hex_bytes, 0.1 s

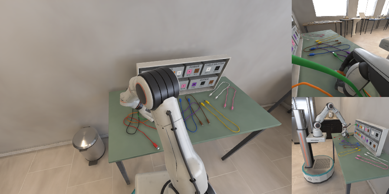R 94 710 568, 32 82 47, 83 0 -56, 0, tips 24 51 154, 26 82 157, 9 62 91, -14 59 81, -31 59 74. Base. Camera 731, 0 70 72, 100 0 0

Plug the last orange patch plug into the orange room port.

84A801792800800800FFD8007F380D80080D80D800800800800800800800800800800800800
